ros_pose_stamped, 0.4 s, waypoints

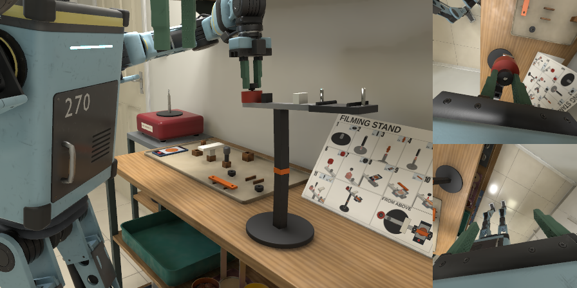R 373 -216 495, 0 0 -100, 0 -100 0, 110. L 423 258 379, 8 -9 -99, 68 73 -1, 29. Base. Camera 556 -756 498, -21 94 -27, 97 22 0
right_pose: {position: {x: 0.3730, y: -0.2163, z: 0.4949}, orientation: {x: 1.000, y: 0.001, z: 0.002, w: 0.000}}
right_gripper: {position: 0.1100}
left_pose: {position: {x: 0.4233, y: 0.2578, z: 0.3786}, orientation: {x: 0.363, y: 0.930, z: -0.026, w: 0.051}}
left_gripper: {position: 0.0289}
base: {forward: 0.0000, left: 0.0000, turn_left: 0.000}

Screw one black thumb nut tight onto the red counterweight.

right_pose: {position: {x: 0.3730, y: -0.2163, z: 0.4949}, orientation: {x: 1.000, y: 0.000, z: 0.003, w: 0.001}}
left_pose: {position: {x: 0.4231, y: 0.2577, z: 0.3788}, orientation: {x: 0.364, y: 0.930, z: -0.027, w: 0.051}}
left_gripper: {position: 0.0443}
base: {forward: -0.0002, left: 0.0002, turn_left: 0.000}
